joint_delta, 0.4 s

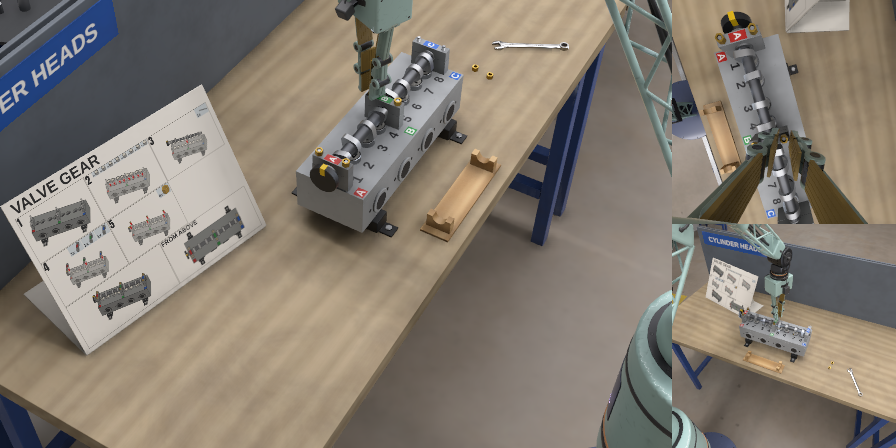R joints 15 32 100 0 48 -82, 763 -198 203, 0 0 -100, 92 -40 0, 20. Torso joints 120. Camera 59 1106 1438, 35 -58 -74, -86 -51 0

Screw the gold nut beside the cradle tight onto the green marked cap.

R499500500498501130501
